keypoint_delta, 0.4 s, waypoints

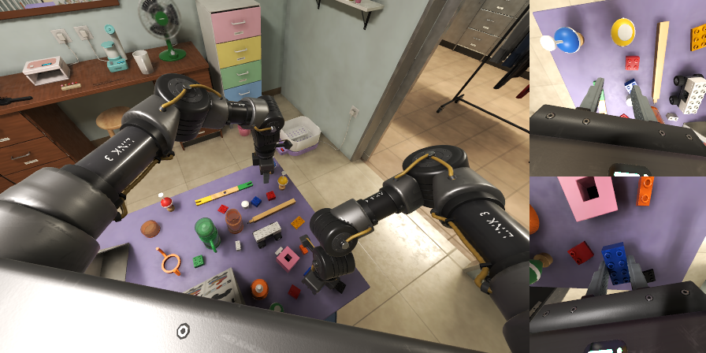R 156 699 133, 0 100 0, 72 0 69, 31. L 1 631 488, 0 100 0, 13 0 -99, 46. Base. Camera 750, 0 80 60, 100 0 0

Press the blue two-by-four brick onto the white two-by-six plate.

R501460515526499518472499482 L500500500 B500500500
